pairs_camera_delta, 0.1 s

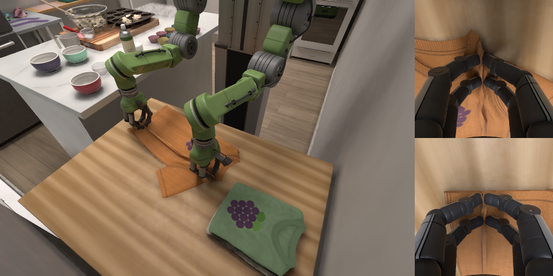R -275 -59 840, 2 69 72, 67 -55 50, 0, tips 18 -8 144, 18 7 143, -18 8 144, -18 -8 144. L -4 113 667, 3 69 72, -67 55 -50, 0, tips 19 4 147, 18 -11 147, -18 -8 147, -18 7 147. Base. Camera 578, -2 -69 -72

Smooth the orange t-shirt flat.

R: position x=+3 y=-7 z=-3 rotation rx=-0.5 ry=+0.0 rz=-0.7 thumb thumb_x=+0 thumb_y=+21 thumb_z=-12 index index_x=+0 index_y=-30 index_z=-20 middle middle_x=+0 middle_y=-31 middle_z=-20 ring ring_x=+0 ring_y=+32 ring_z=-20 | L: position x=+4 y=-11 z=-4 rotation rx=-0.5 ry=-0.3 rz=-0.4 thumb thumb_x=+0 thumb_y=-31 thumb_z=-21 index index_x=+0 index_y=+41 index_z=-28 middle middle_x=+0 middle_y=+42 middle_z=-31 ring ring_x=+0 ring_y=-40 ring_z=-30
